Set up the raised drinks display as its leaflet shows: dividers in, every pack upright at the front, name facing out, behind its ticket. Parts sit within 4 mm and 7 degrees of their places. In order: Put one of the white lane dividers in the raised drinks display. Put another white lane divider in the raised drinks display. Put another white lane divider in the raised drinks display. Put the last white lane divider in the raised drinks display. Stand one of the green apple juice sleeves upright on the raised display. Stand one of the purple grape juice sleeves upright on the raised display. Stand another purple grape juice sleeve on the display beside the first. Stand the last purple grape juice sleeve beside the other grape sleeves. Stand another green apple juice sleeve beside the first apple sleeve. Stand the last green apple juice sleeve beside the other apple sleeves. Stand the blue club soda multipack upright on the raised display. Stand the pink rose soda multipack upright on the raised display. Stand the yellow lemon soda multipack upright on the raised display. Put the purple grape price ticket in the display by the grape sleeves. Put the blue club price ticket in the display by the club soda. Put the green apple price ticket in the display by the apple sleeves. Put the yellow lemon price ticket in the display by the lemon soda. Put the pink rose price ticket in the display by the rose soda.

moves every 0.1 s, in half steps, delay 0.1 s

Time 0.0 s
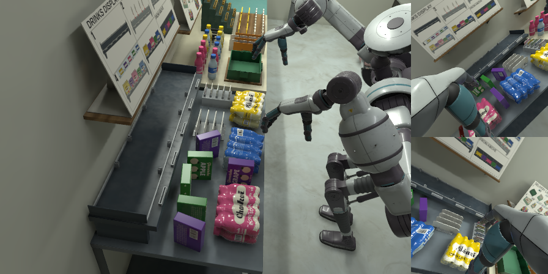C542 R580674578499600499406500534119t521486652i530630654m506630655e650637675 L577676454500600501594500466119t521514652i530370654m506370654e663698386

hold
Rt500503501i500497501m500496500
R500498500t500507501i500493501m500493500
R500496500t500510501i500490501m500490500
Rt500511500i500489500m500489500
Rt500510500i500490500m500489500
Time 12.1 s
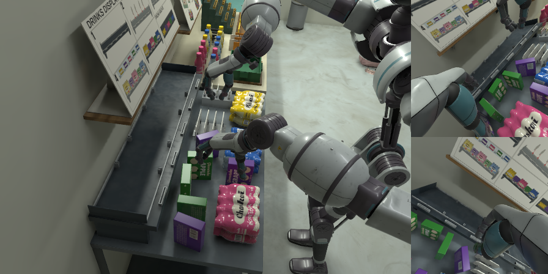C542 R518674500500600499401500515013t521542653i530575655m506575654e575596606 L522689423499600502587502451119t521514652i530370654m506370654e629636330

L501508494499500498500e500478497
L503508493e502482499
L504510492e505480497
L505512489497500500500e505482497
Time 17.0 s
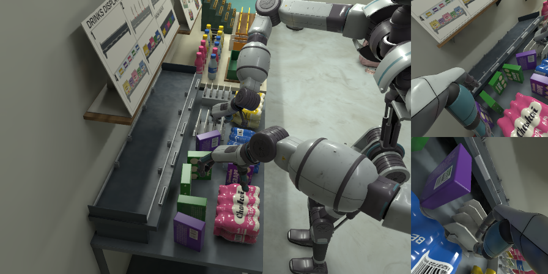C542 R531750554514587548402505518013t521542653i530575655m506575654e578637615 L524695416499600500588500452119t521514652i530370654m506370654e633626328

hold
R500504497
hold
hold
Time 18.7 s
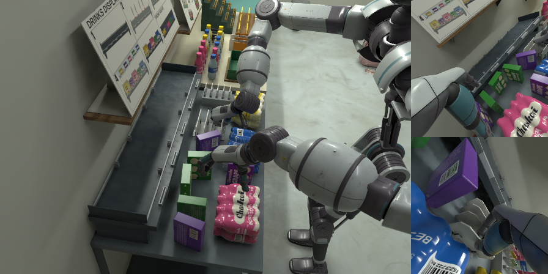C542 R531752554513587548402505518000t521549653i528567654m506568654e578638615 L524695416499600500588501452119t521514652i530370654m506370654e633626328

hold
R500480500
R500456500
R500432500e506456515
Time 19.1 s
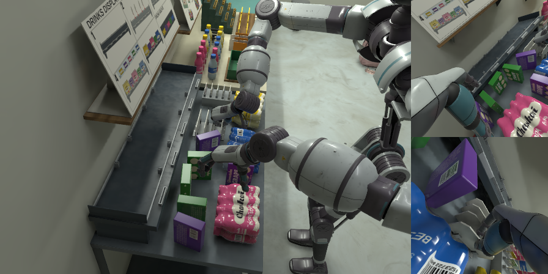C542 R531749554513587548402505518000t522549653i531567655m506567655e579636616 L524695416500600500588500452119t521514652i530370654m506370654e633626328

R501418502e507446517
R492410506500492493500e512436524
R482416510498484487500e516434530
R473428517496476481500e523438533
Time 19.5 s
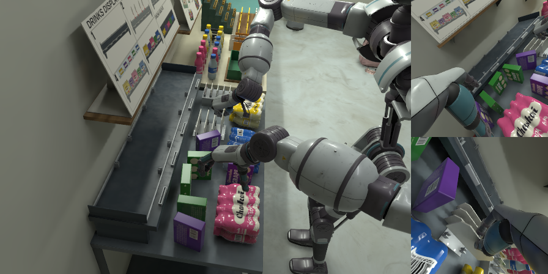C542 R530732554513587548401508513000t522549653i531567655m506568655e581623621 L525695416499600500588501452119t521514652i530370654m506370654e633626328

R468444520494472477500e526446531
R463452524494470477500
R458456524492468479500
R455456529492468481500
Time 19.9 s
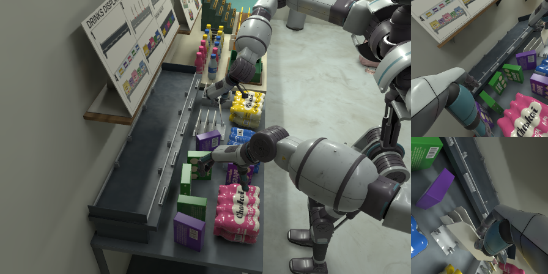C542 R523720559516586548403523492000t522549653i531567655m506568655e587613627 L525695416499600500588501452119t521514652i530370654m506370654e633626328

R450456530490468482500
R448460534487466485500e527472525
R443462537486466488500
R439462542487466492500
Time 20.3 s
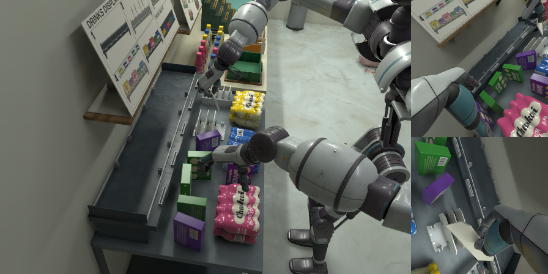C542 R512711565515588546412533466000t522549653i531567655m506568655e592607632 L524695416499600500588501452119t521514652i530370654m506370654e633626328

R438466541487464495500
R437470542486464498500
R438474543487464502500e512508514
R438478543487464506500e513512515
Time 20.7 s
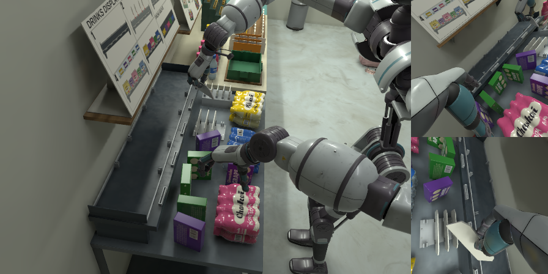C542 R499704573507591541425531442000t522549653i531567655m506568655e596608636 L525695416499600500588501452119t521514652i530370654m506370654e633626328

R439482542490464510500e513520515
R445490541490466514500e512528514
R447494537491466516500
R452500536494466519500
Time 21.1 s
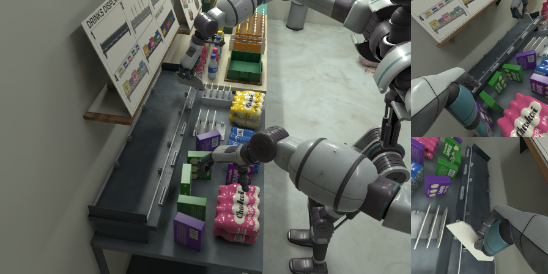C542 R485701582489594533441521422000t522549653i531567655m506568655e598613639 L524695416499600500588501452119t521514652i530370654m506370654e633626328

R457508533495468521500
R462510529496468522500
R465512527496468522500
R471520525499468523500
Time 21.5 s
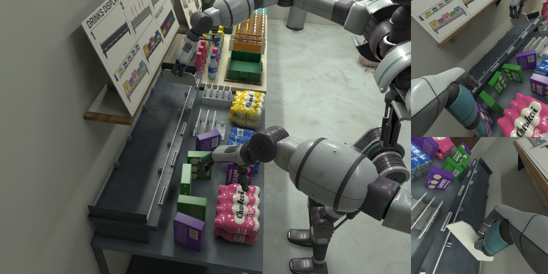C542 R475702588468592525459511409000t522549653i531567655m506568655e601623641 L524695416499600500588501452119t521514652i530370654m506370654e633626328

R474524523500470524500
R478524518500474522500e511542505
R483526514501478519500
R489530508501486512500
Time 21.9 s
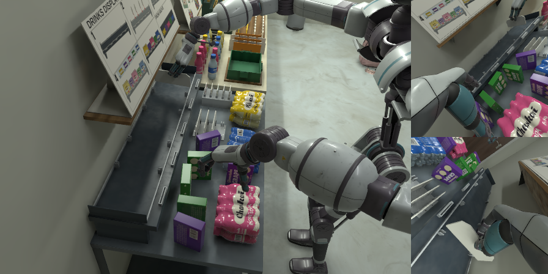C542 R469707593450585516477506403000t522549653i531567655m506568655e603633642 L525695416499600500588501452119t521514652i530370654m506370654e633626328

R497536502501494504500m501487493
R499522498
hold
hold
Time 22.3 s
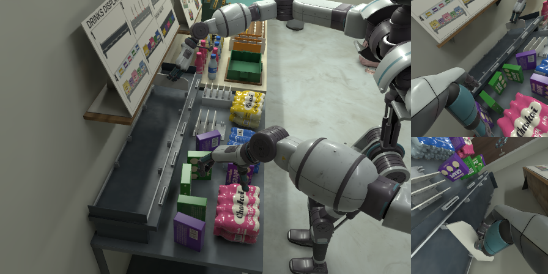C542 R468712593446583514482505402000t522549653i531567655m506568655e603637641 L524695416499600500588501452119t521514652i530370654m506370654e633626328

hold
R500502500
hold
R500500500498498501500
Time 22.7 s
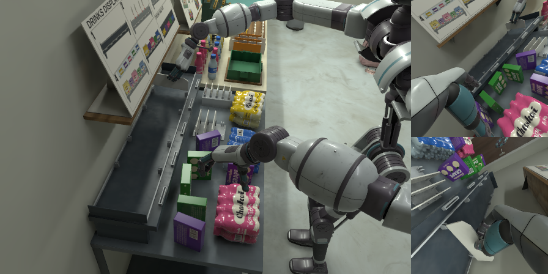C542 R468712593446583515482505402000t522549653i531567655m506568655e603637641 L525695416499600500588501452119t521514652i530370654m506370654e633626328

R501498502495498503500
R502500503493496505500
R501498502493496505500
R501500502492496503500
